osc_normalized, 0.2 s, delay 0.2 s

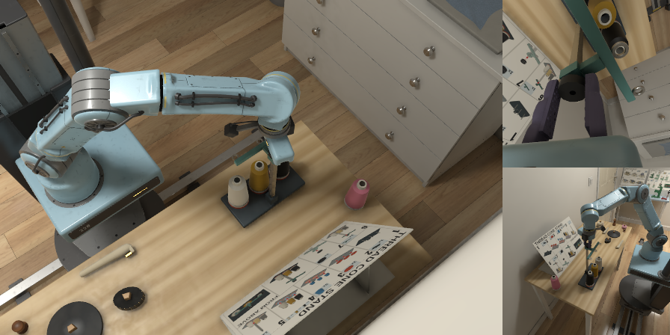R 435 408 283, -1 0 -100, -94 34 1, 28. Base. Camera 846 40 1228, -37 28 -88, 61 79 -1

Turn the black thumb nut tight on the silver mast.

[0.030, 0.018, -0.001, -0.001, 0.002, -0.640, 0.99, 0.000, 0.000, 0.000]
